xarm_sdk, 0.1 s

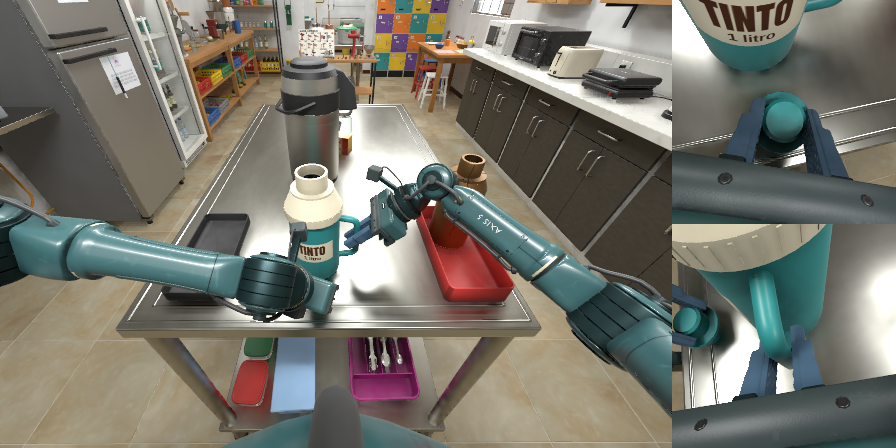R 541 -32 983, 5 71 -70, 100 -7 0, 14. L 433 35 950, 54 -23 -81, -39 -92 0, 35. Base. Head 0 40. Camera 114 0 1385, 76 0 -65, 0 -100 0
right.set_servo_cartesian([540.6, -32.0, 983.4, 179.9, -45.7, 86.1])
right.set_gripper_position(106)
left.set_servo_cartesian([432.6, 35.0, 949.6, 179.8, -35.9, -22.7])
left.set_gripper_position(267)
base.move(0.0, 0.0, 0.0)
head.move(0.0, 40.2)

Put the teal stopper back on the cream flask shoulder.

right.set_servo_cartesian([540.4, -31.9, 983.8, 180.0, -45.7, 86.1])
right.set_gripper_position(51)
left.set_servo_cartesian([432.6, 35.1, 955.6, 179.7, -35.9, -22.6])
left.set_gripper_position(188)
base.move(-0.1, 0.1, 0.0)
head.move(-0.1, 40.0)
